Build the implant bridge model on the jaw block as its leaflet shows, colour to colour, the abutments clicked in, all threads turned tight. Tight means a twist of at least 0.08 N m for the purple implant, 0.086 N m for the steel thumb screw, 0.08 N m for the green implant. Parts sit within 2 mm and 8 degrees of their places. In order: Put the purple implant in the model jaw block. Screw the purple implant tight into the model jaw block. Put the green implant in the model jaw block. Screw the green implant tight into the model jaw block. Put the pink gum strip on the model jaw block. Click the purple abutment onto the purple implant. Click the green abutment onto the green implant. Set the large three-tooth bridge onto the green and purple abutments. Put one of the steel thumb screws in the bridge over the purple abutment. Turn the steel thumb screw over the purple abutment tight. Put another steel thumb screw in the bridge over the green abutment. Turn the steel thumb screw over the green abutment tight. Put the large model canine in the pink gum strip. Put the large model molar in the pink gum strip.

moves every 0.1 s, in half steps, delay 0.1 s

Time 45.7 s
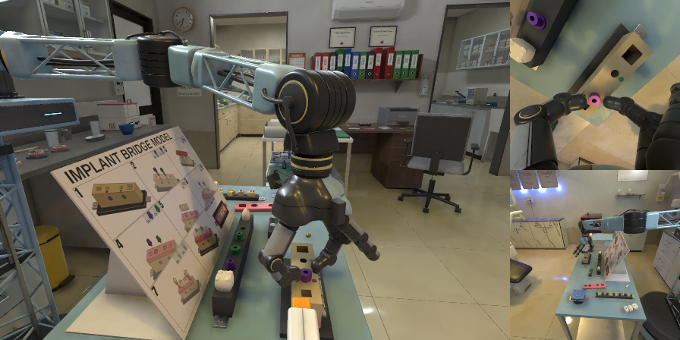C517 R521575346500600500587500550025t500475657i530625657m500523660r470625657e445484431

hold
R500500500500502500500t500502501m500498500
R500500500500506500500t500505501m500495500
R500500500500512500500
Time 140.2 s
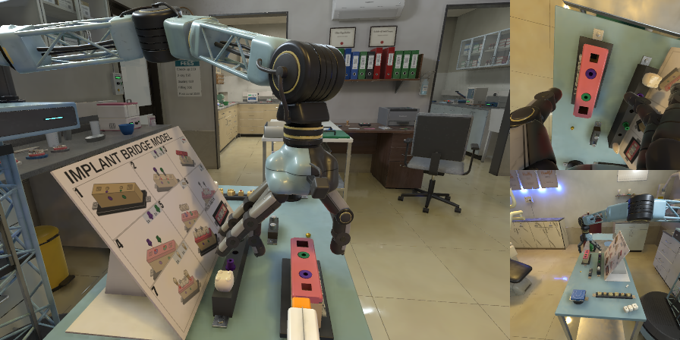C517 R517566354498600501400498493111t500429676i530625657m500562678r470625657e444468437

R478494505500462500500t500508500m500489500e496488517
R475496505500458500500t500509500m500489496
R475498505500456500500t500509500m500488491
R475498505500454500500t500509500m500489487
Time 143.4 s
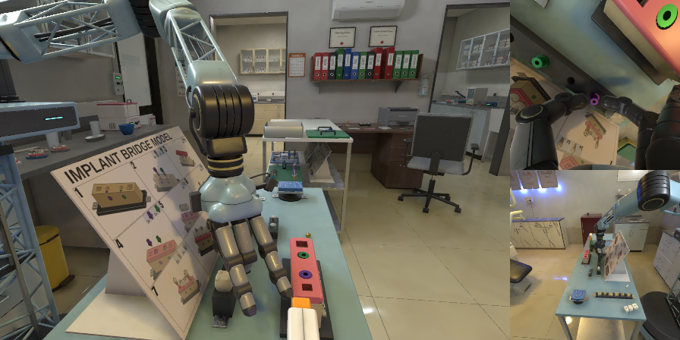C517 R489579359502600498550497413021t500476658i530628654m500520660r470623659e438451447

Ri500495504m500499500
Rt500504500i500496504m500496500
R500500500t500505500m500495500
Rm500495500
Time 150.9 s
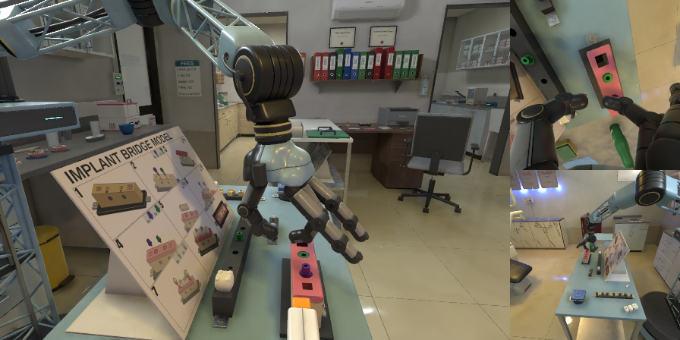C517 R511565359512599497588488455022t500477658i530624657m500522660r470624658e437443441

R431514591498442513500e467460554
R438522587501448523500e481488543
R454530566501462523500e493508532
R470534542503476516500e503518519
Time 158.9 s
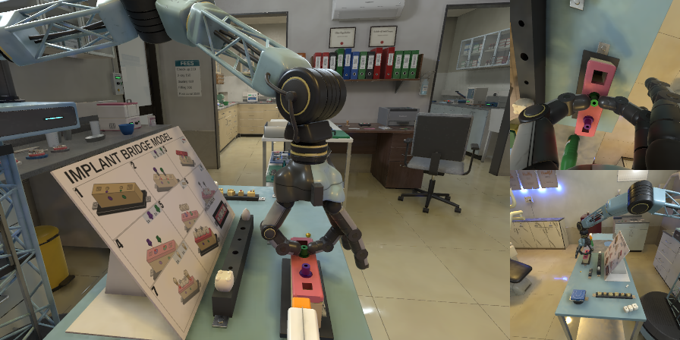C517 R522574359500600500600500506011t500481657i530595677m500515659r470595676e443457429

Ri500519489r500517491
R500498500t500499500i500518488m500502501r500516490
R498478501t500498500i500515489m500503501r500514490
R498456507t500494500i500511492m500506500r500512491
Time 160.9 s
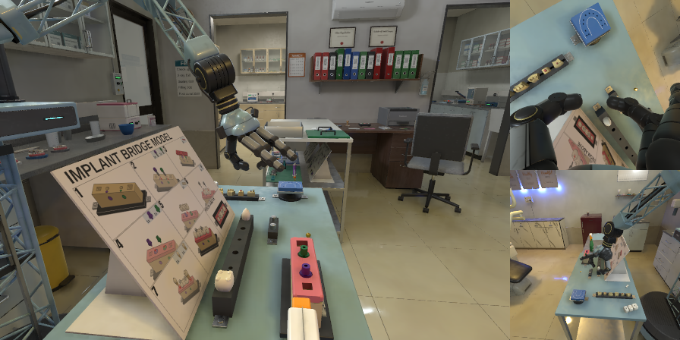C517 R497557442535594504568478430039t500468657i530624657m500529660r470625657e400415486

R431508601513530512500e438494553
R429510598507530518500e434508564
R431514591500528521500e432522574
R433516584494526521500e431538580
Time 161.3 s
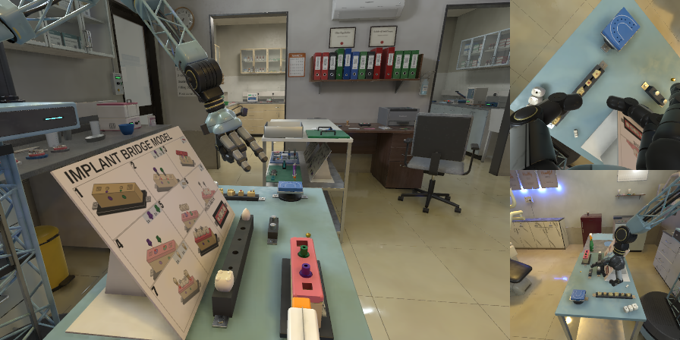C517 R483559464528596505550490414039t500468657i530624657m500529660r470625657e387414498

R430524578490526522500e430556587
R424532581485526523500e425572591
R426548577484526521500e433584584
R434564564485524516500
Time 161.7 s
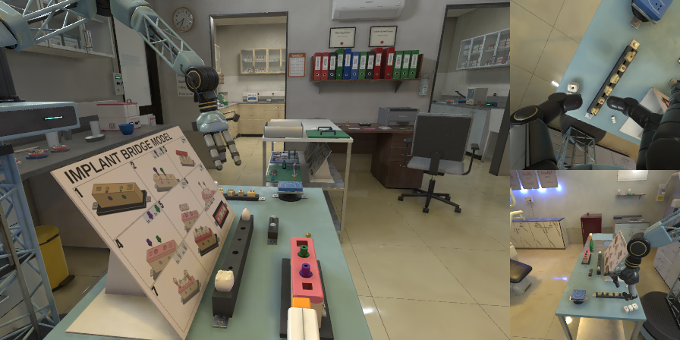C517 R467564482514599495533491406039t500468657i530624657m500529660r470625657e371424516

R453568543488518510500
R474560522492508507500
R490542506
hold
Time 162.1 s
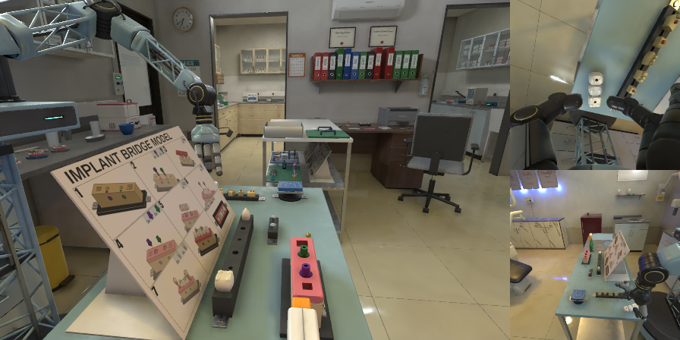C517 R456577492504599485521484404039t500468657i530624657m500529660r470625657e363440527

R498502501
hold
R500500500
R499508493
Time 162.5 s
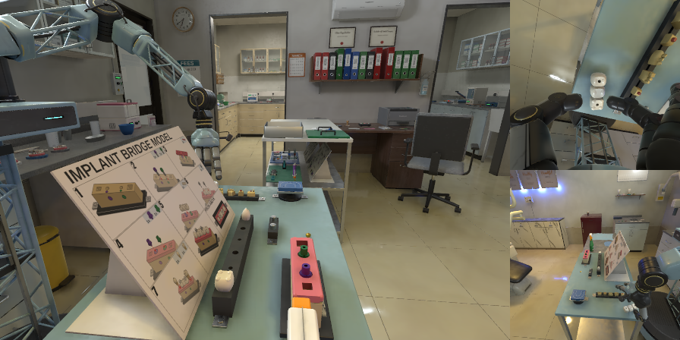C517 R455580492503599485522484404039t500468657i530624657m500529660r470625657e364441527

R497522484500502500500e511516501
R499534480e517524501
R501540486e517524501
R501530492e516518500
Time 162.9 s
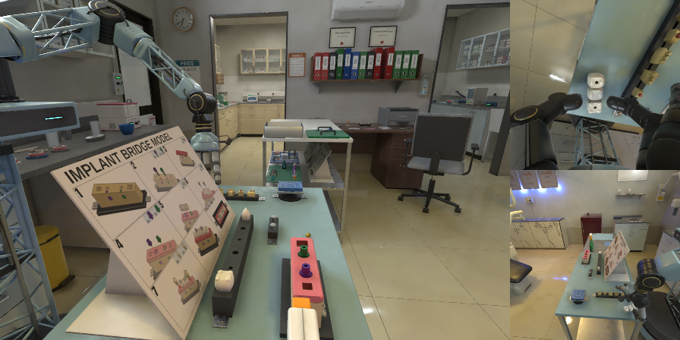C517 R455584489503599484521484403039t500468657i530624657m500529660r470625657e366444527

Re506508500
hold
hold
R500500500
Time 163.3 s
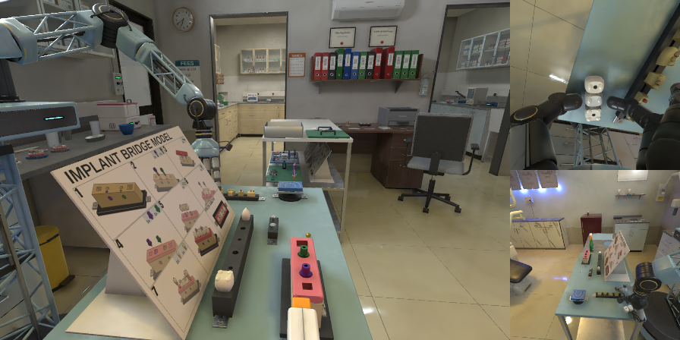C517 R455588488503599485521484403039t500468657i530624657m500529660r470625657e368446527

Rt500503500m500498500
Rt500506500m500495500
R500502500
Rm500495500
Rt500503500m500495500
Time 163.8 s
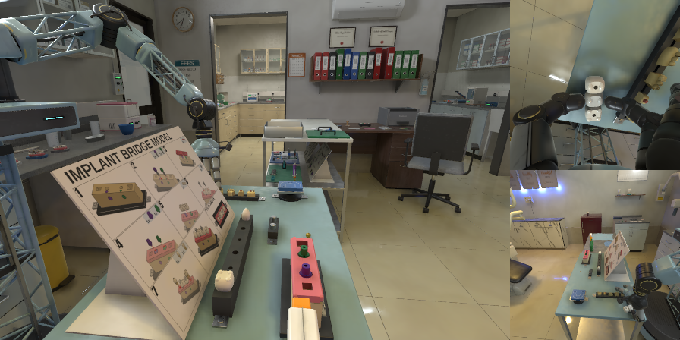C517 R455588489503599485521484403029t500473657i530624657m500525660r470625657e368446527

Rm500495500
Rt500498500m500499500
Rt500501499i500498502m500496498r500498502
Rt500505497i500495505m500491495r500493506
Rt500508497i500493506m500488494
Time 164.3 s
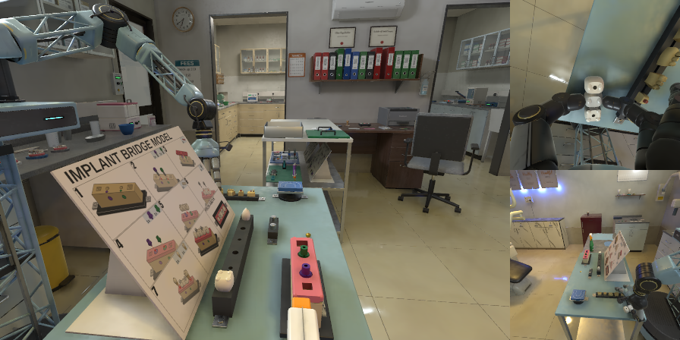C517 R455588489503599485521484403025t500473657i530624658m500522660r470624658e368446527

Rt500507497i500492506r500492506
Rt500509497i500492506m500489496r500492506
Ri500492506m500489496r500492506
Rt500509496i500492505r500492505
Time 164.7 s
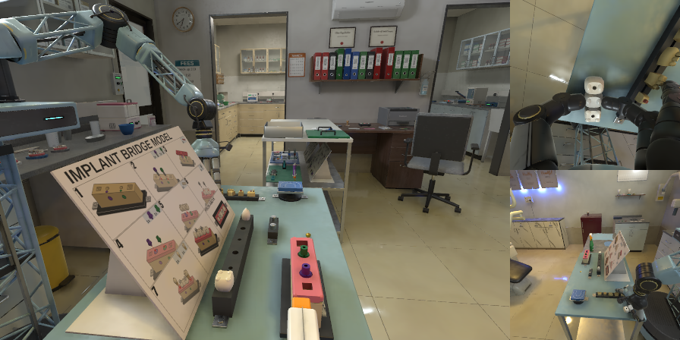C517 R455588489503599485521484403023t500474658i530615665m500520658r470614666e368446527

R500496500i500492505m500488496r500492505
R500476500i500492505r500492505
R503452500503500500500i500492505r500492505
R513422497506508498500i500492505e487452488
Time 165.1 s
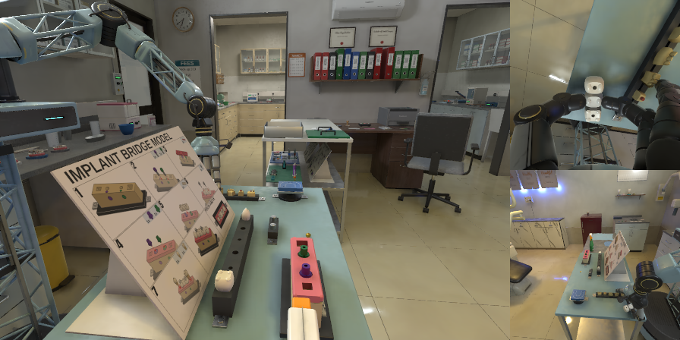C517 R455585489504599484521484403023t500474658i530607670m500520659r470604672e367445527

R527402495508518493500i500492504
R549400492512524490500
R568408484517528486500i500495502e520446465
R586424471520530483500i500496502e537456460
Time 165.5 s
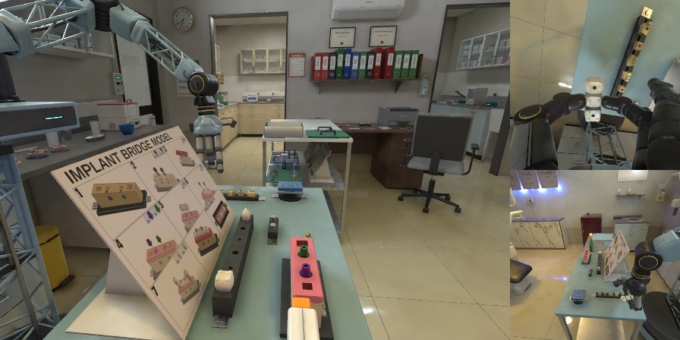C517 R463565488508599491507491401023t500474658i530598675m500520659r470599675e365433523

R591438464523532480500e549460453
R593450449524532479500e558462448
R590462433523532478500e562470447
R585470421521534479500e564478445
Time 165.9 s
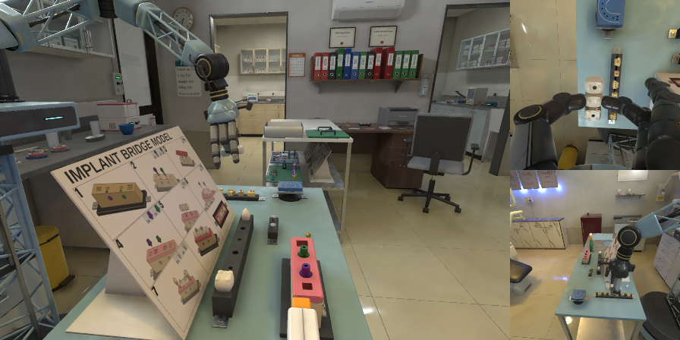C517 R483552479522598504483508402023t500474658i530595677m500520659r470599675e375424513

R578478412518536484500e564488448
R569482402515536490500e562498452
R561486395512538492500e560508456
R552490392510540497500e557512459
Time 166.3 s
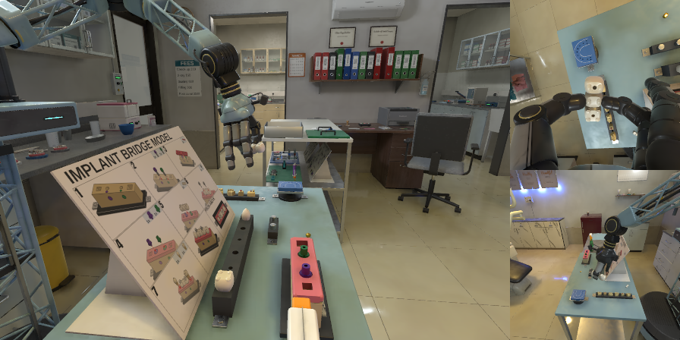C517 R500548460533594508459522412023t500474658i530594677m500520659r470599675e389421502

R544490388507540499500e556514460
R537492387508542501500e554516459
R533494385508542501500e553518457
R529496383508542501500e553518454
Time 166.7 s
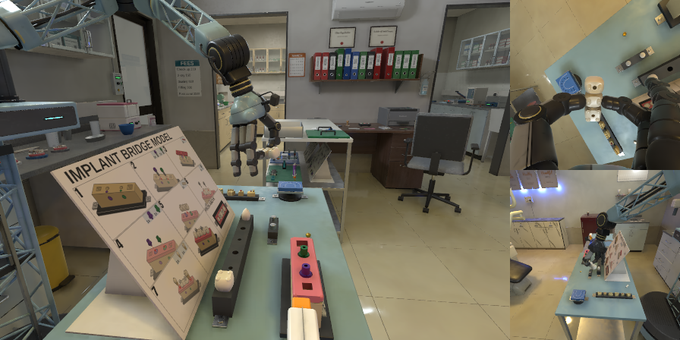C517 R509546436535594504434528430023t500474658i530594677m500520659r470599675e401425493

R526496383507540502500e553522452
R523498383505542509500e558532451
R523500383505542515500e562544447
R523502380504542523500e572558436
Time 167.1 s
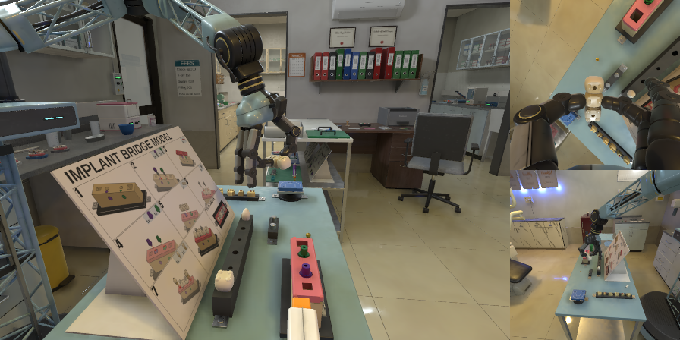C517 R514545410530595499414527456023t500474658i530594677m500520659r470599675e413430483

R521504380505540527500e575566422
R519506381505538530500e577568405
R517508385503536531500e574566389
R514512388505532530500e566564380
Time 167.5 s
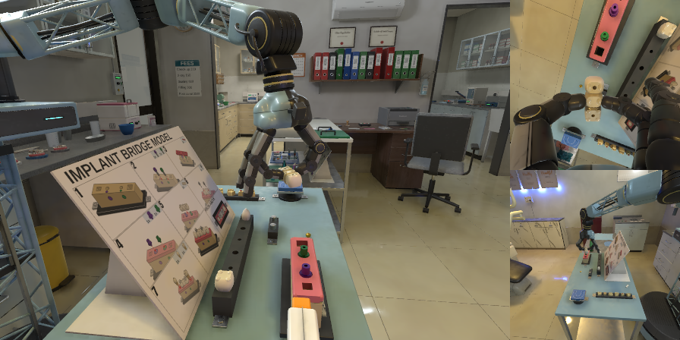C517 R518547385509600496402508484023t500474658i530594677m500520659r470599675e429443466

R511516393505530527500e556564375
R509524397505528522500e547562373
R509532400504524517500e535558372
R506538421503516510500t500509495m500489496e525552400
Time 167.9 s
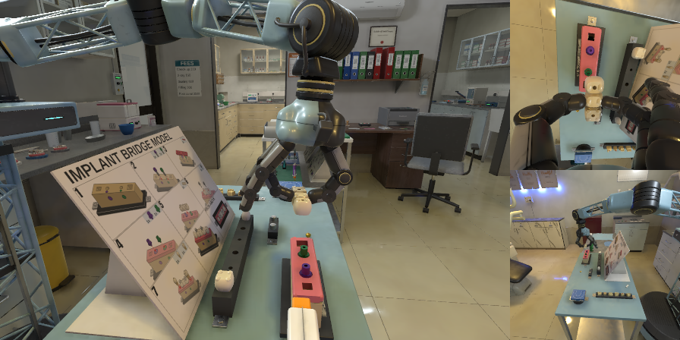C517 R520551362488599500401488507023t500474658i530594677m500520659r470599675e441457440

R504540449503508503500
R502528480
R500510494
hold
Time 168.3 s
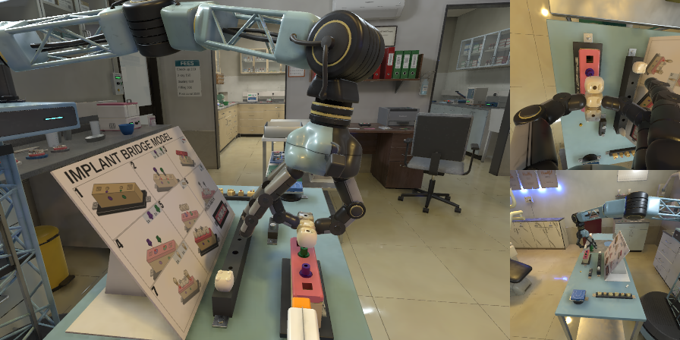C517 R521558353484599502402484512023t500474658i530594677m500520660r470599675e445466424

hold
R500502500
R499516498496500495500
R499530496492500494500
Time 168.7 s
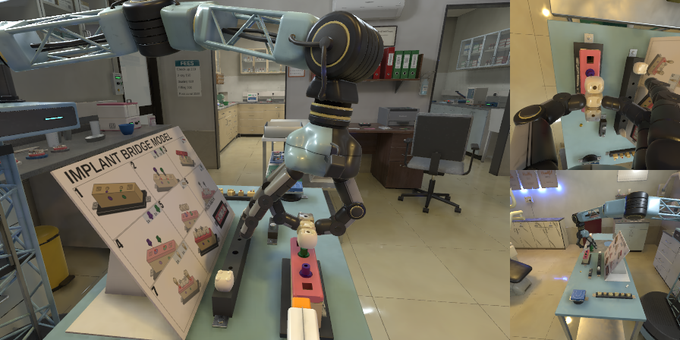C517 R521558352485599501402485512023t500474658i530594677m500520660r470599675e445466425

R499534498
R499530498
R500518497
hold
